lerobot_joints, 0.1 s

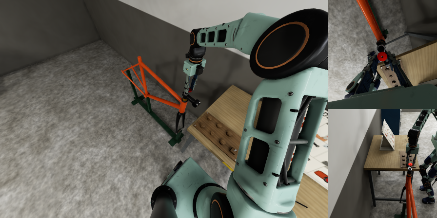R joints -36 42 22 78 -17 68 -20, 406 419 179, -2 -8 -100, 98 -18 -1, 34. Torso joints 392. Base. Camera -33 185 684, 36 39 -85, 73 -68 0
{"j1.pos": -35.5, "j2.pos": 41.8, "j3.pos": 21.7, "j4.pos": 77.6, "j5.pos": -17.2, "j6.pos": 68.1, "j7.pos": -19.7, "grip.pos": 24, "t1.pos": 392.3, "forward.pos": 0.0, "left.pos": 0.0, "turn_left.pos": 0.0}

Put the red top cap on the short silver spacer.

{"j1.pos": -33.2, "j2.pos": 42.1, "j3.pos": 24.2, "j4.pos": 81.1, "j5.pos": -18.2, "j6.pos": 61.2, "j7.pos": -27.8, "grip.pos": 18, "t1.pos": 392.3, "forward.pos": -0.1, "left.pos": -0.2, "turn_left.pos": 0.0}
